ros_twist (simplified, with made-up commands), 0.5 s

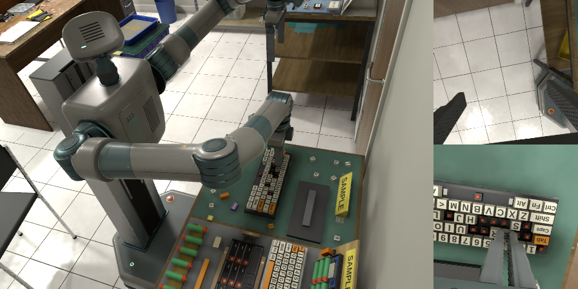R 554 128 53, 0 0 -100, -4 100 0, 7. L 443 506 268, 0 0 -100, 0 -100 0, 128. Base. Camera 768 -665 972, -35 62 -70, 92 38 -13

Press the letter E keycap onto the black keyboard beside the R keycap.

right_twist: {linear: {x: 0.001, y: 0.001, z: -0.024}, angular: {x: 0.00, y: 0.00, z: 0.00}}
right_gripper: {position: 0.009}
left_twist: {linear: {x: 0.000, y: 0.000, z: 0.000}, angular: {x: 0.00, y: 0.00, z: 0.00}}
left_gripper: {position: 0.128}
cmd_vel: {linear: {x: 0.000, y: 0.000}, angular: {z: 0.000}}
